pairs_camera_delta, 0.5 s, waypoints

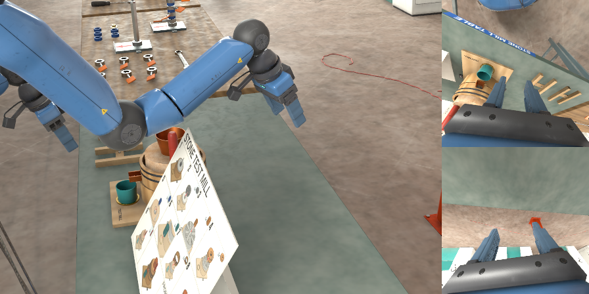R 153 -76 1309, 41 66 63, -52 -39 76, 70. L -380 -14 1431, 37 73 58, -45 -41 80, 40. Base. Camera 805, -4 -88 -47

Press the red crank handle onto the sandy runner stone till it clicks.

R: position x=+0 y=+1 z=+1 rotation rx=+0.0 ry=+0.0 rz=-0.1 | L: position x=+0 y=+0 z=+0 rotation rx=+0.0 ry=+0.1 rz=-0.1 | base forward=+0 left=+0 turn_left=+0.0
